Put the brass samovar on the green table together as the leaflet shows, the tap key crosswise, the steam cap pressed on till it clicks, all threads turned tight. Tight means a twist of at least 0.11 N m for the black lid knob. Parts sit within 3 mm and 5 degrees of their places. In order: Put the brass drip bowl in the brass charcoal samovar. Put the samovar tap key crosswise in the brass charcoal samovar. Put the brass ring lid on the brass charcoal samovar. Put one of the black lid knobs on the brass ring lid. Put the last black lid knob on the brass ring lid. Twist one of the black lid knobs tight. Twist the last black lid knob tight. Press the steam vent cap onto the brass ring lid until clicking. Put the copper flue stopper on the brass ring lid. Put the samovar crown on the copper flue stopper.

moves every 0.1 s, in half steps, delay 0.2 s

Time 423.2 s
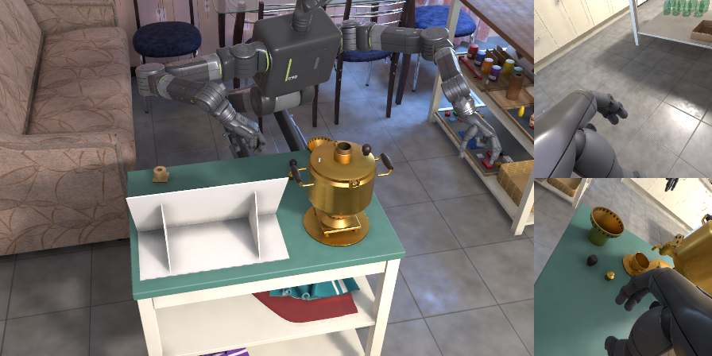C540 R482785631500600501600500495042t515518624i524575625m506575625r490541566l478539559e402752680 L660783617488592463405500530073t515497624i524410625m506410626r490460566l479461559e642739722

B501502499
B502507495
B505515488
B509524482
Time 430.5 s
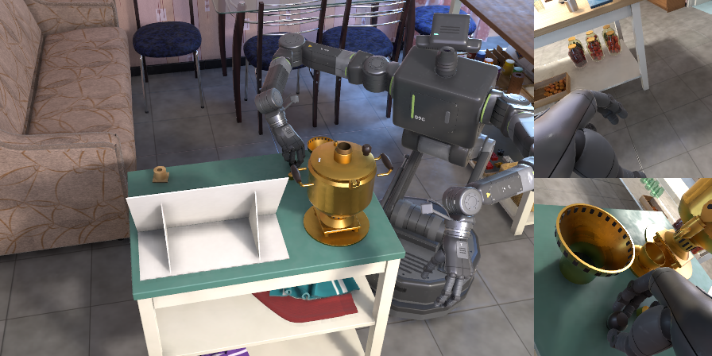C540 R519811647500600500568500426021t515527625i524563626m506563625r490541566l478539559e520753737 L598783485462592492478500597073t515497624i524410625m506410626r490460566l479461559e680740554

Rm500491497r500500497l501501498
R503494500i498491497l500500498 L501496504t500498500i499503500m500503500
R503470497t501518495r500500497l500500498 L494480528500500497500t500492500i499509500m500508500
R504440489501498502500m499490496l500500498 L485462554502500493500t500488500i500512500m500512500
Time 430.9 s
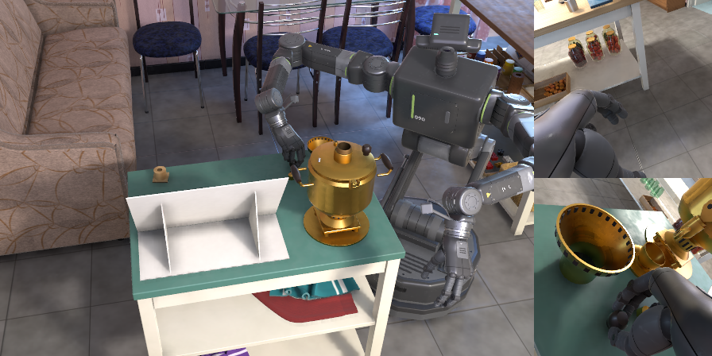C540 R519811647500600500568500426018t515530624i524563625m506564625r490541561l479540556e520753737 L598783485462592492478500597073t515497624i524410625m506410626r490460566l479461559e680740554

R507414474500492500500t502519494r500501497l500501498 L475444577502500490500t500489500i500511500m500512500
R512404457500486500500l500501498 L472442590502500490500t500492500i500505500m500505500
R513402446500484500500 L469440595503502487500t500497500i500503500m500503500e474452516
R515400439500484500500r500501499l500501499 L469438595503502487500t500497500i500501500e470448520
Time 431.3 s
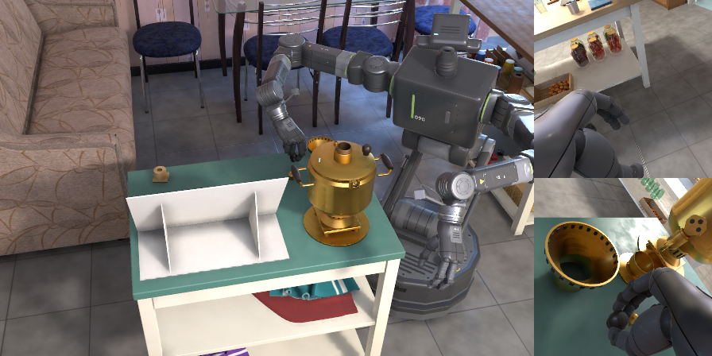C540 R520800645500600500569500428018t515530624i524563625m506563625r490541558l479540553e519753734 L595776495466594492477500597050t515486625i524422625m506421626r490460566l479461559e679735555

R515400439500484500500 L469436595503500487500i500503499m500504499
R518402439501484502500e472482399 L472438595504500489500t500499500i500501500m500501500
R516404438501482502500r500501499e478474397 L469440598506500488500i500499500
R518404436500482500500e485468393 L469444598504500489500
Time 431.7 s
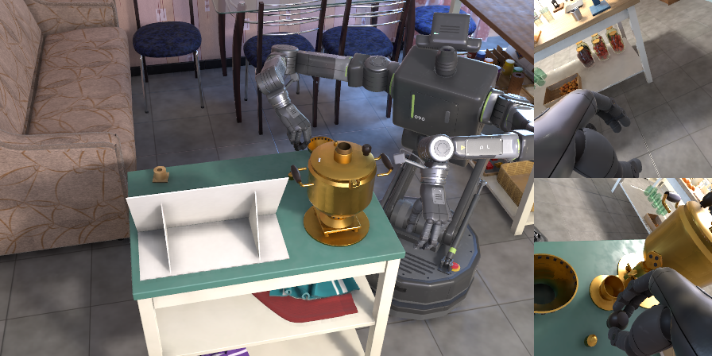C540 R522780633500600500577500437018t515530624i524563625m506563625r490542557l478542551e512754718 L588764515474596493478501598042t515482625i524425625m506425625r490460566l479461559e674725559

R517410432500484500500 L468448601503500487500
R519414425500484500500 L468450603503502487500
R521422415500484500500 L466454605503502487500e440462544
R522432410498484501500 L467460602504500489500e439462549
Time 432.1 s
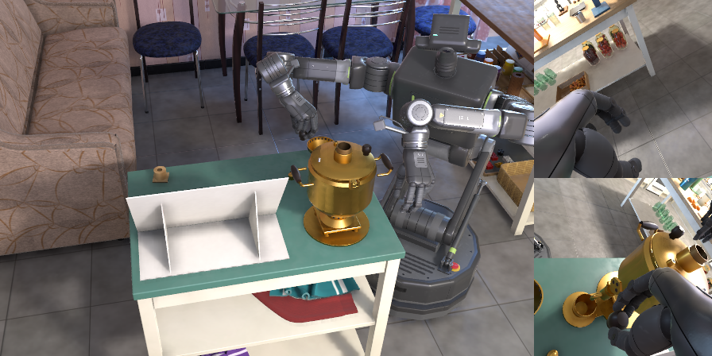C540 R525761619500600500585500447018t515530624i524563625m506563625r490543556l478542551e509748696 L582752535482598495478500597042t515482625i524424625m506425626r490460566l479461559e664716565

R524446403498482501500 L466462605504500489500e441452564
R526460396498482501500 L466466607504500489500e440452572
R525470392500484503500 L466466607503500487500e437462575
R522478394500484503500 L470472602504500489500e438480566
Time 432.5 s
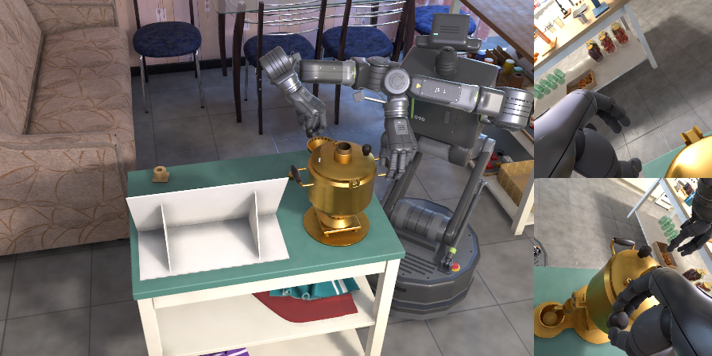C540 R529747600501600500591500458018t515530624i524563625m506563625r490543556l478542551e513739671 L575744557490599498478500598042t515482625i524424625m506425626r490460566l479461559e652708575

R518494411498486501500 L474492588502502490500e446494551
R509508436498492501500 L482510561502500493500
R503508466 L491510536502500496500
R502502490
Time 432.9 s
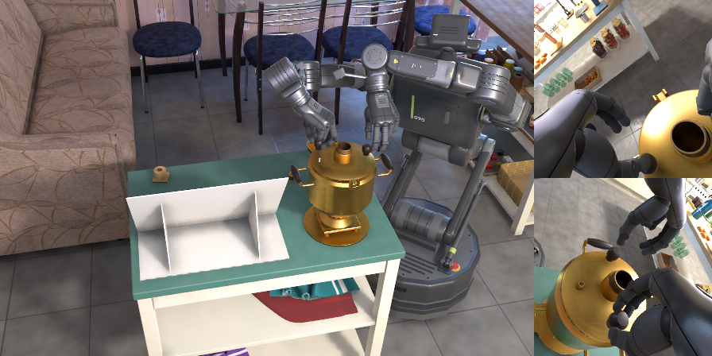C540 R533743579501600500595500469018t515530624i524563625m506563625r490543556l478542551e528730647 L568740578498600499478500598042t515482625i524424625m506425626r490460566l479461559e641702589

hold
hold
L503498500
hold
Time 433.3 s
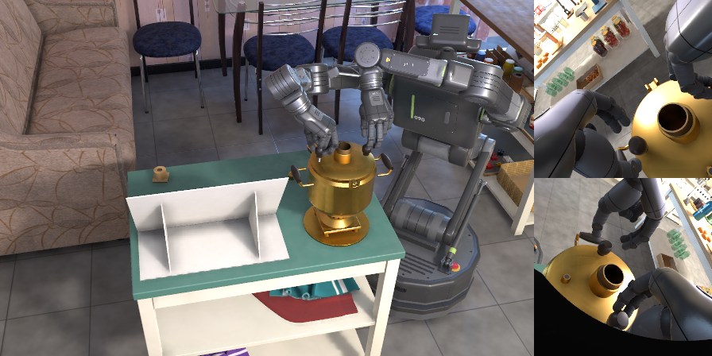C540 R533744574500600500595500470018t515530624i524563625m506563625r490543556l478542551e532729642 L566741582500600500478500598042t515482625i524424625m506425626r490460566l479461559e638702591

Rt501519494i499491497
R504500502
hold
R505498503
hold
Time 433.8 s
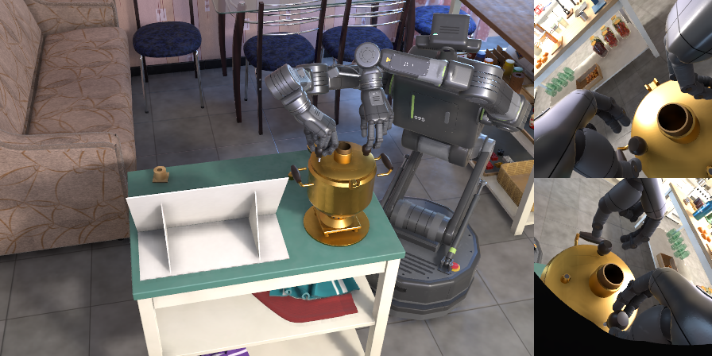C540 R533744574500600500595500470018t515530624i524563625m506563625r490543556l478542551e532729643 L566741582500600500478500598042t515482625i524424625m506425626r490460566l479461559e638702591

hold
R504500502502500499500
R504504502500500497500
R504508502500498497500
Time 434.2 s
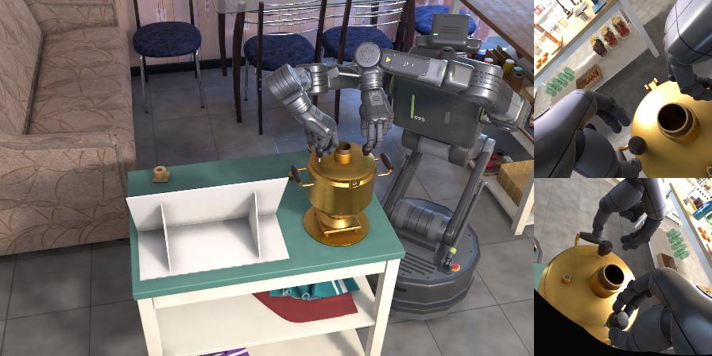C540 R533744574500600500595500470018t515530624i524563625m506563625r490543556l478542551e532729643 L566741582500600500478500598042t515482625i524424625m506425626r490460566l479461559e638702591

R503510503
R504510502
R504508502
R504508502
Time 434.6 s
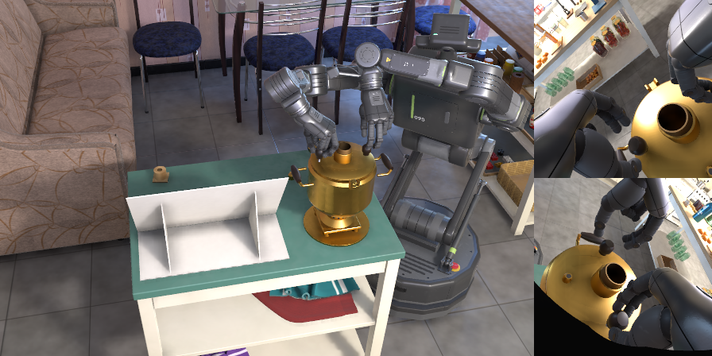C540 R533746575502600500596499470018t515530624i524563625m506563625r490543556l478542551e531730643 L566741582500600500478500598042t515482625i524424625m506425626r490460566l479461559e638702591

R504508502
R504506502
hold
hold
